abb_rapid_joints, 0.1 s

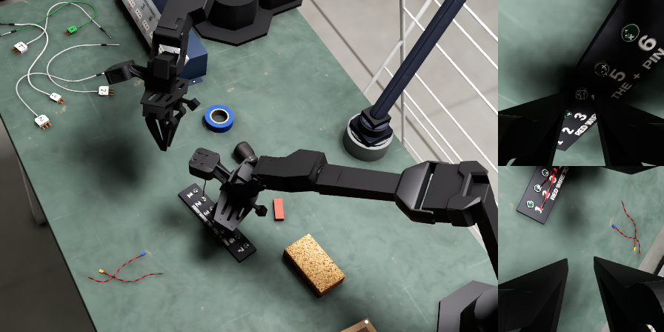R joints 41 15 89 9 48 85, 436 -108 149, 27 40 -88, 68 56 47, 20. L joints 55 34 82 0 45 0, 377 13 23, 20 -28 -94, 82 57 0, 20. Camera 817 582 1227, -37 -43 -82, -84 53 10
T_ROB_R: MoveAbsJ [41.3,15.2,89.2,9.3,48.1,85.2], vmax, fine, tool0;
T_ROB_R: g_MoveTo 19.6;
T_ROB_L: MoveAbsJ [55.3,33.8,81.8,-0.4,44.6,0.4], vmax, fine, tool0;
T_ROB_L: g_MoveTo 19.6;

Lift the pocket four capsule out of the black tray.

T_ROB_L: MoveAbsJ [55.3,33.8,81.8,-0.3,44.4,0.4], vmax, fine, tool0;
T_ROB_L: g_MoveTo 9.7;
